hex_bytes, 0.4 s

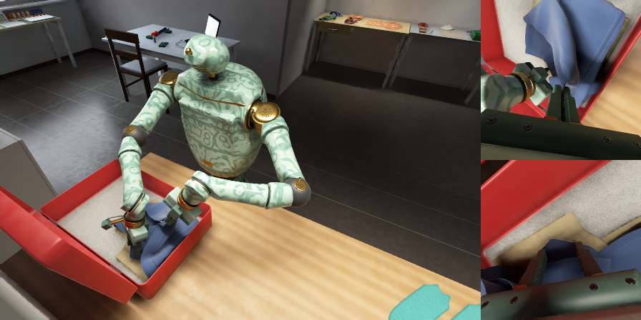R -359 848 499, -19 96 -20, -63 4 78, 50. L -216 713 522, -56 83 4, 73 51 -46, 3. Base. Camera 895, 2 65 76, 100 -3 0

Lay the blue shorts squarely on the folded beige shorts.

7EF7FD84A8008008008C8800800800800800800FE9800800800
